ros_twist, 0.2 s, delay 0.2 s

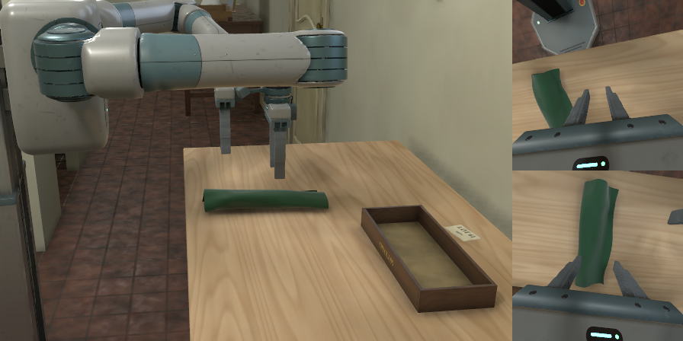R 526 35 89, 1 -2 -100, 16 99 -2, 78. L 434 206 97, -1 -7 -100, 17 98 -7, 39. Base. Camera 108 -1337 605, 24 91 -34, 97 -26 0

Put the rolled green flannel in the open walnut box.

right_twist: {linear: {x: -0.004, y: -0.004, z: 0.002}, angular: {x: 0.00, y: 0.00, z: 0.00}}
right_gripper: {position: 0.078}
left_twist: {linear: {x: 0.005, y: 0.007, z: 0.002}, angular: {x: 0.00, y: 0.00, z: 0.00}}
left_gripper: {position: 0.039}
cmd_vel: {linear: {x: 0.000, y: 0.000}, angular: {z: 0.00}}
